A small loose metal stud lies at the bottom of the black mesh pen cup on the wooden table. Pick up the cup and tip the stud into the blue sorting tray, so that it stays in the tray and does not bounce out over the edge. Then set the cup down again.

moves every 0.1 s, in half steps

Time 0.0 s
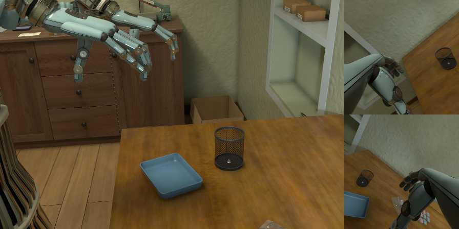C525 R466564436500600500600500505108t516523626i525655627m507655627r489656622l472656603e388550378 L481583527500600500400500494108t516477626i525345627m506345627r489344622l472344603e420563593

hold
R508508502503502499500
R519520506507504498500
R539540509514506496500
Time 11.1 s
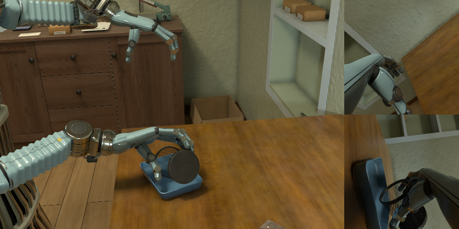C525 R494634458556568452579474555082t516539627i525637627m506638628r489639623l472635607e386605404 L481583527500600500400500494108t516477626i525345627m506345627r489344622l472344603e420563593

R496498505487496500500
R497498503487496500500
R496498505488496498500
R498498508488496498500
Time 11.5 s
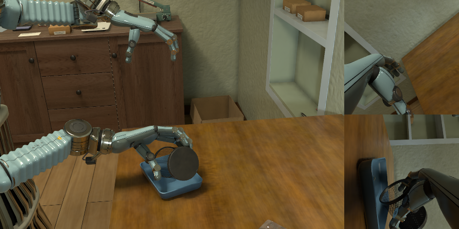C525 R494634459558562447577479560082t516539627i525637627m506638628r489639623l472635607e388604404 L481583527500600500400500494108t516477626i525345627m506345627r489344622l472344603e420563593

R498498506488498498500
R497500503492498499500
R497500503494498500500
hold
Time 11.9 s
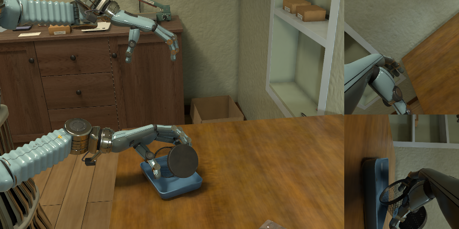C525 R493633459559558444576482562082t516539627i525637627m506638628r489639623l472635607e389604404 L481583527500600500400500494108t516477626i525345627m506345627r489344622l472344603e420563593

R499498502
hold
hold
R500492500506502500500
R500484500515504501500
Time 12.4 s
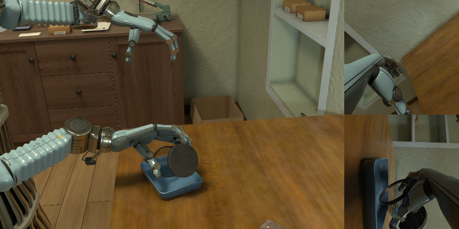C525 R494633459558560445577481561082t516539627i525637627m506638628r489639623l472635607e389604404 L481583527500600500400500494108t516477626i525345627m506345627r489344622l472344603e420563593

R503476499522506503500t501510502i499489502m500493500
R506470500530506504500
R510466501535508503500
R511468504534510505500e508500502
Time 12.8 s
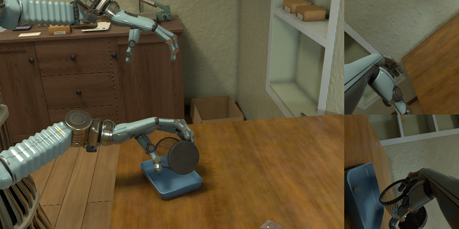C525 R495627460554572457580471552081t517540628i525637628m506638628r489639623l472635607e388604404 L481583527500600500400500494108t516477626i525345627m506345627r489344622l472344603e420563593

R515470505532508504500e511500504
R517472506533508502500e508504509
R519474506535510503500
R521474507535508503500
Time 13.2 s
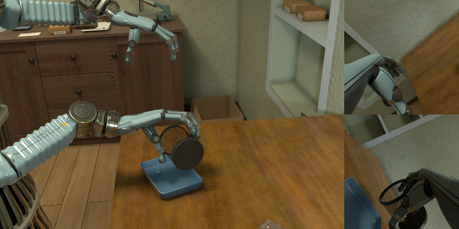C525 R498622462549583473585462537080t517540629i524637628m506638628r489639623l472635607e391605406 L481583527500600500400500494108t516477626i525345627m506345627r489344622l472344603e420563593

R522478509533508502500
R524480510533508502500
R526482511533508502500
R526486511534510505500
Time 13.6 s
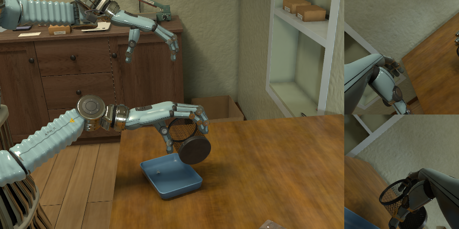C525 R504618465545589493588457521080t517540629i524637628m506638628r489639623l472635607e393607411 L481583527500600500400500494108t516477626i525345627m506345627r489344622l472344603e420563593

R528488511534510505500
R528488511533508502500
R527490513533508502500
R529494514533508502500
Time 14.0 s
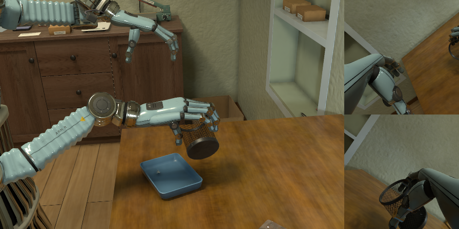C525 R510616469542590514590457503080t517540628i524637628m506638628r489639623l472635607e396610418 L481583527500600500400500494108t516477626i525345627m506345627r489344622l472344603e420563593

R530496512535508503500
R530498512535510503500e514508534
R529500514533510502500
R527502513533508502500
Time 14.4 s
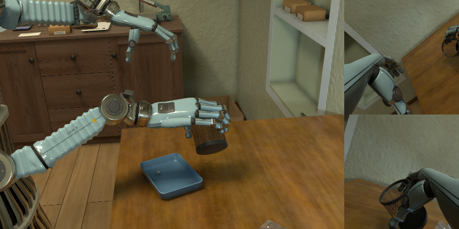C525 R517615473541584535591461486080t517540628i524637628m506638628r489639623l472635607e400612426 L481583527500600500400500494108t516477626i525345627m506345627r489344622l472344603e420563593

R527506513534508505500
R528506511534510505500t499509500i500489501
R526508511533510502500
R523512512533510502500
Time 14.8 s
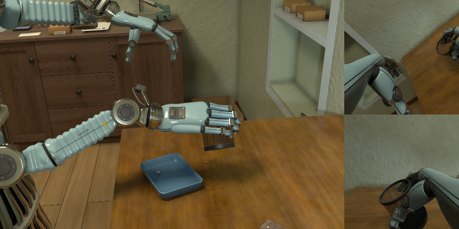C525 R523617476541574553591470471081t516539628i525637628m506638628r489639623l472635607e402614435 L481583527500600500400500494108t516477626i525345627m506345627r489344622l472344603e420563593

R522514511533510502500
R522516509533508502500
R520520509534508505500
R518522508534510505500
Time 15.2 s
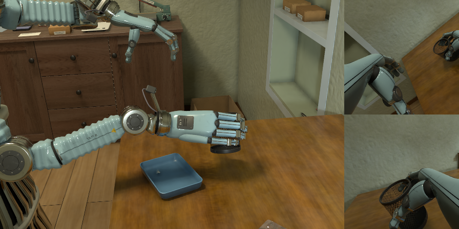C525 R529620479543559568589482459082t516539628i525637628m506638628r489639623l472635607e403614443 L481583527500600500400500494108t516477626i525345627m506345627r489344622l472344603e420563593

R515524507533510502500
R513526506533510502500
R511540506530508504500
R511552506524506504500
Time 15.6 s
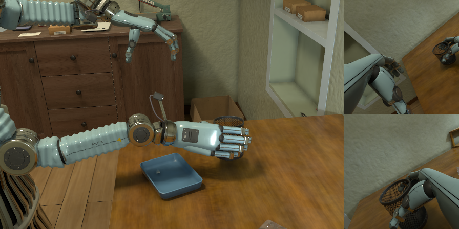C525 R532626481547542578587496450082t516539628i525637628m506638628r489639623l472635607e404615450 L481583527500600500400500494108t516477626i525345627m506345627r489344622l472344603e420563593

R505544504514504502500
R500526500
R498514499
R500508500
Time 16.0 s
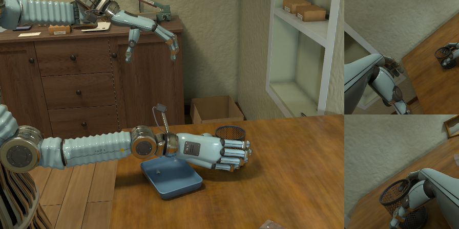C525 R533633482547537580586500449082t516539628i525637628m506638628r489639623l472635607e405614452 L481583527500600500400500494108t516477626i525345627m506345627r489344622l472344603e420563593

R500506500
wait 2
Rt500505501i499494501m500497500r500499500
R499502497t500501500i499500500m499500500r499500500
Rt500498500i500502500m500502500r500502500l500502500
R497502495t500496500i500504500m500504500r500504500l500504500
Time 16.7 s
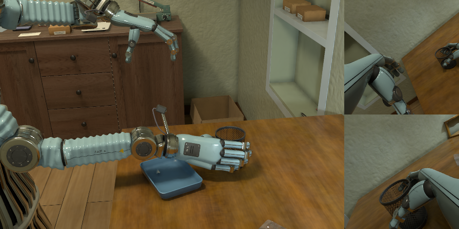C525 R533634482548537580586500449085t516537627i525639628m506640628r488640623l472635607e405614453 L481583527500600500400500494108t516477626i525345627m506345627r489344622l472344603e420563593

R494500492t500494501i500511500m500510499r500506499l500513500
R490494486t500483497i500514499m500516499r500512500l499520496
R485488474t501488498i500513499m500512499r500509500l499519492
R478482463m500506500r500508500l500506497
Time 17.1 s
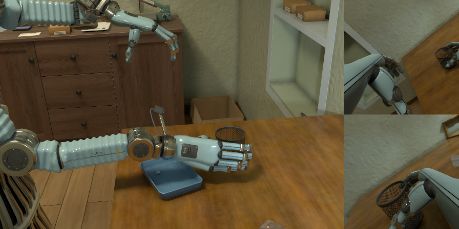C525 R531633478548537580586500449108t516524626i525653628m506654627r488652623l471657602e402616449 L481583527500600500400500495108t516477626i525345627m506345627r489344622l472344603e420563593

R473472455i500502500r500504500l501499501
R471460448500500500500r500503500
R470450450e476504439
R471444453
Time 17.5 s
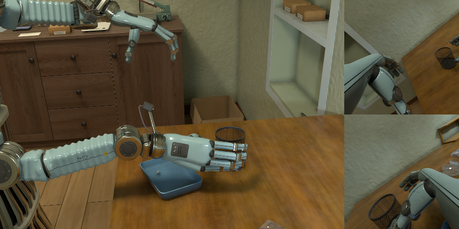C525 R525627469548538579585501448108t517525627i525655628m506655627r488656623l472655603e396618439 L481583527500600500400500495108t516477626i525345627m506345627r489344622l472344603e420563593

R474442458
R478442465
R483456474
R490470484
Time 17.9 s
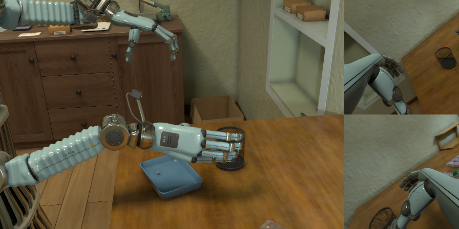C525 R519614459548538579586501448108t517525627i525655628m506655627r488656623l472656603e393617430 L481583527500600500400500495108t516477626i525345627m506345627r489344622l472344603e420563593

R496486494
R499494497
hold
hold
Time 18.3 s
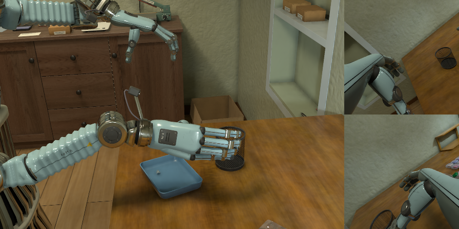C525 R519612458548537580586500448108t517525627i525655628m506655627r488656623l472656603e393617429 L481583527500600500400500494108t516477626i525345627m506345627r489344622l472344603e420563593

hold
hold
hold
R500500500
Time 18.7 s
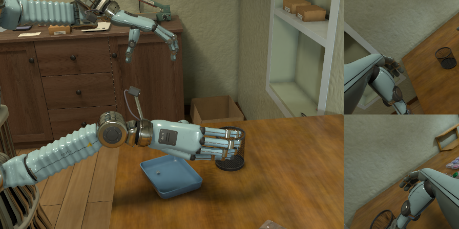C525 R519612459548537580586500448108t517525627i525655628m506655627r488656623l472656603e393617429 L481583527500600500400500494108t516477626i525345627m506345627r489344622l472344603e420563593

hold
hold
hold
hold
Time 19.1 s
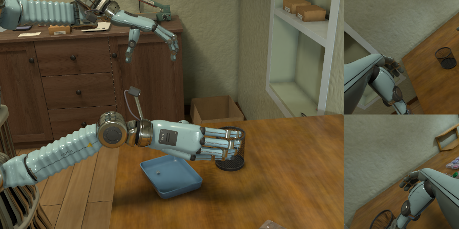C525 R519612459548537580586500448108t517525627i525655628m506655627r488656623l472656603e393617429 L481583527500600500400500494108t516477626i525345627m506345627r489344622l472344603e420563593

done
